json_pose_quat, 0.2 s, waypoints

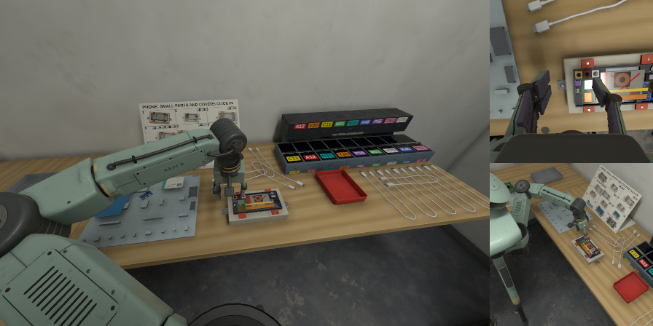R 641 -18 79, 21 1 -98, -8 -100 -3, 68. Base. Camera 241 -12 517, 78 -11 -62, -14 -99 0
{"arm": {"position": [0.641, -0.018, 0.079], "rotation": [0.008, -0.993, 0.041, -0.107], "gripper": 0.068}, "base": [0.000, 0.000, 0.000]}

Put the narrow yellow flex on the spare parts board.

{"arm": {"position": [0.634, -0.066, 0.081], "rotation": [0.007, -0.984, 0.057, -0.166], "gripper": 0.103}}
